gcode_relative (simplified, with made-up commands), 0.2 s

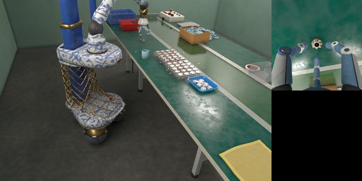R 228 457 817, 0 0 -100, 0 100 0, 56, tips 0 -36 147, 31 18 146, -31 18 146. Camera 971 -1217 1415, -36 76 -55, 90 44 2

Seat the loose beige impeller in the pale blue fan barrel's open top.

G91 G1 X-0.4 Y0.4 Z-23.1 A0.0 B0.0 C0.0 S57.2
